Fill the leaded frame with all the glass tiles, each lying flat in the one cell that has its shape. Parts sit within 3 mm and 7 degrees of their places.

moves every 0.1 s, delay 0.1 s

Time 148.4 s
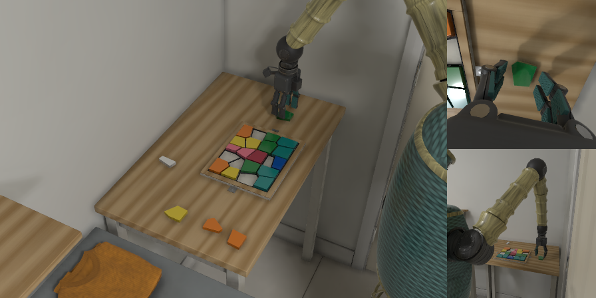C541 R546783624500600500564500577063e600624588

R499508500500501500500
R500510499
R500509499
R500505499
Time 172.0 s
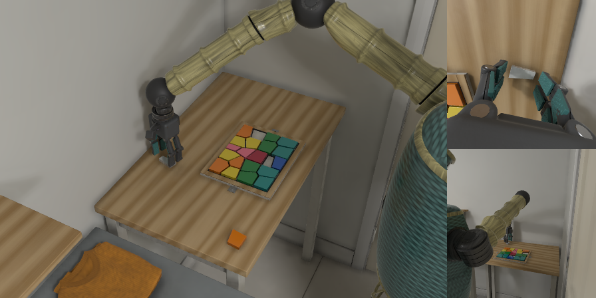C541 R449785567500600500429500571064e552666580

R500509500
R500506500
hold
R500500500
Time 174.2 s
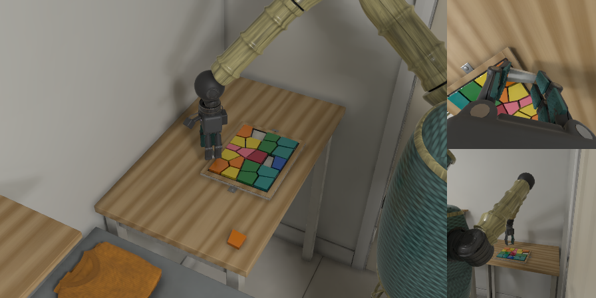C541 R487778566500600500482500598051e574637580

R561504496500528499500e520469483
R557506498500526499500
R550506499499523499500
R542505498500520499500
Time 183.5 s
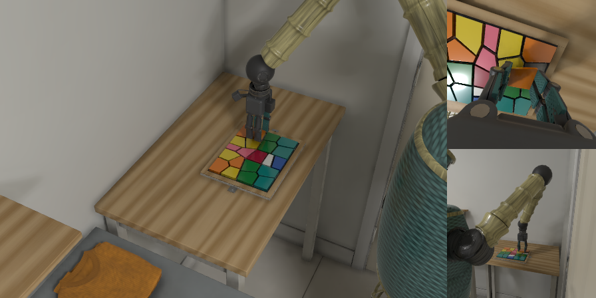C541 R521780591501600499548500588046e602633598

R501501508
hold
hold
hold
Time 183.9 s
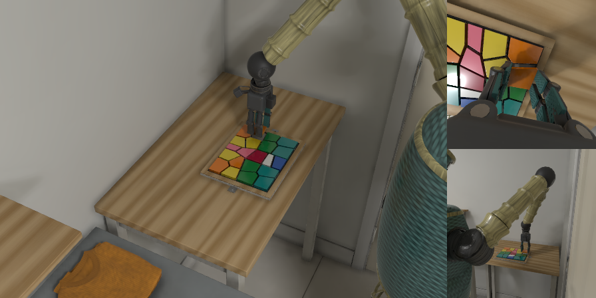C541 R522781596500600500547500588046e604635600

R500500500
hold
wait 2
R500503500
R500506500
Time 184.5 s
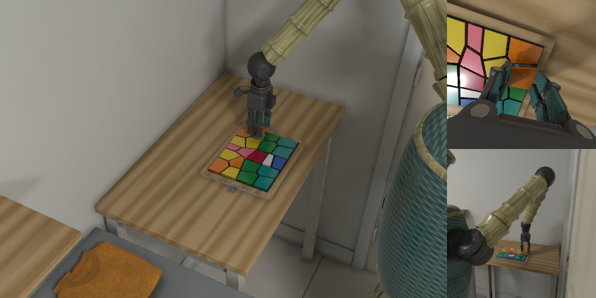C541 R522781596500600500547500588046e603635600

R500507500500499499500
R500506500
R500504500500500500500
R500502500
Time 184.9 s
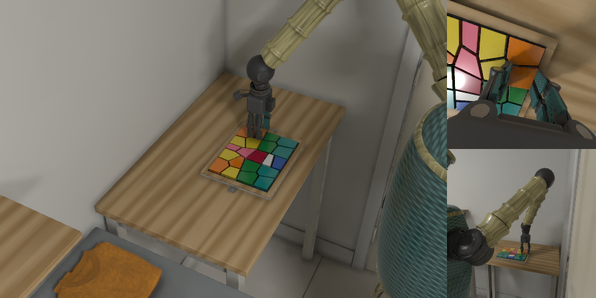C541 R522784596501600500547499589046e601636600

R500501500
R500501500500500500507
hold
R500500499
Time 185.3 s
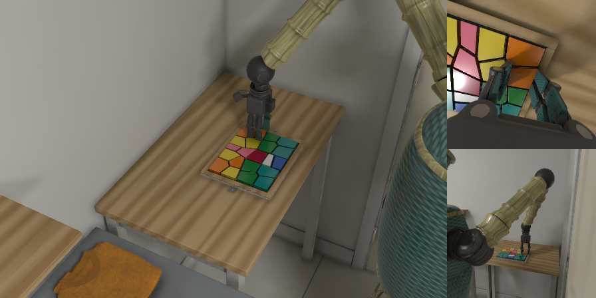C541 R522785596501600500547500588053e601637600

hold
hold
hold
R500478500
R499457501500501500540e526482497
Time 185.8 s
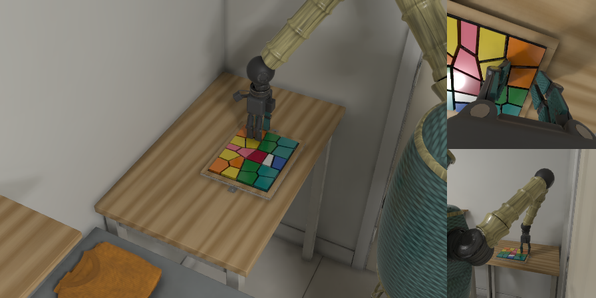C541 R522784596501600500547499588053e601637600

R492452505500507501540
R482460512500513500540
R470470520500520499534
R462478525500526500500e481501492
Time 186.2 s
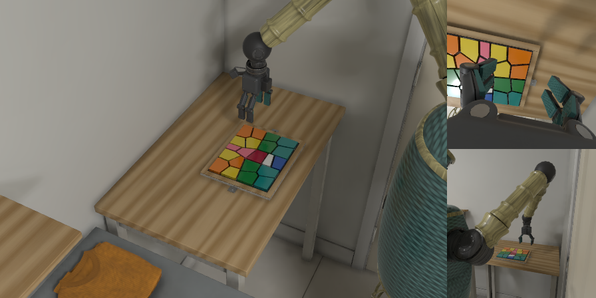C541 R516765600501600500559500581101e608629597

R460484526500529500500
R463490526500528500500
R468496522500523500500
R477499515501516501500
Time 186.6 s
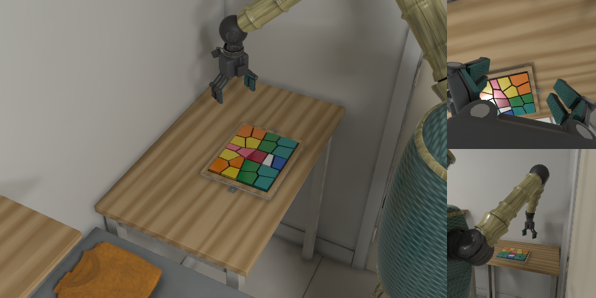C541 R500759612501600499587499550112e597631593

R489500508501509501500
R497499502
hold
hold
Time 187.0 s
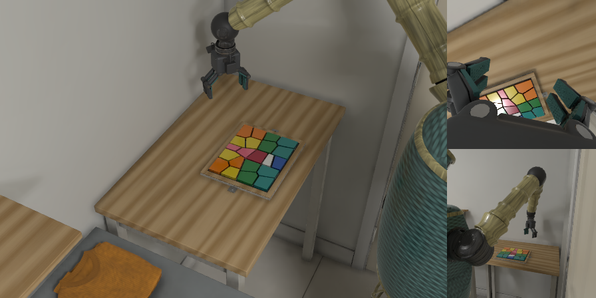C541 R495759615501600499592500539112e592633591

hold
hold
hold
hold
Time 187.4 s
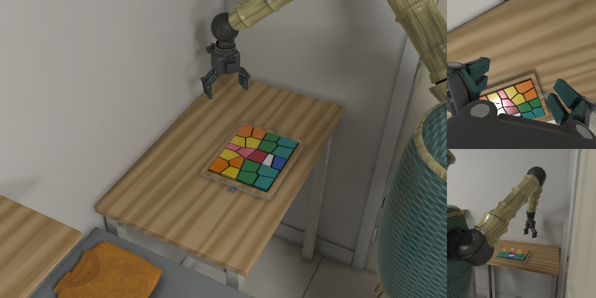C541 R495759615501600500592500539112e592633591

hold
hold
hold
hold
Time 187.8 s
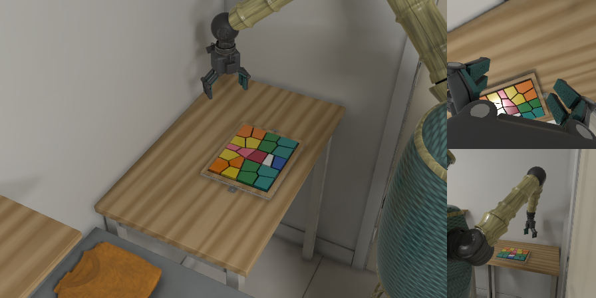C541 R495759615501600500592500539112e592633591

done
